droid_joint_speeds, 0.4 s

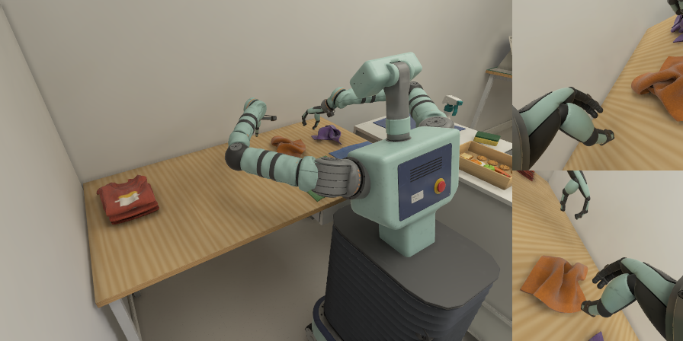R joints 102 64 -76 104 78 -57 64, 633 -94 917, 18 10 -98, 86 46 20, 34, tips 13 16 104, 18 63 105, 3 62 106. L joints 89 56 -54 84 85 -69 47, 706 154 923, 15 -6 -99, -91 37 -17, 34, tips 13 -16 105, 18 -63 105, 3 -63 105. Torso joints 129. Base. Camera -394 737 1523, 74 -39 -55, -48 -87 -4

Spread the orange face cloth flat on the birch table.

[-0.02, 0.20, -0.06, -0.19, 0.40, 0.14, -0.59, 0.58, 0.000, 0.000, 0.000, 0.000, 0.000, 0.000, 0.000, 0.000, 0.000, -0.03, -0.03, -0.06, 0.26, -0.08, -0.07, 0.24, 0.57, 0.000, 0.000, 0.000, 0.000, 0.000, 0.000, 0.000, 0.000, 0.000, 0.000, 0.000, 0.000, 0.000]
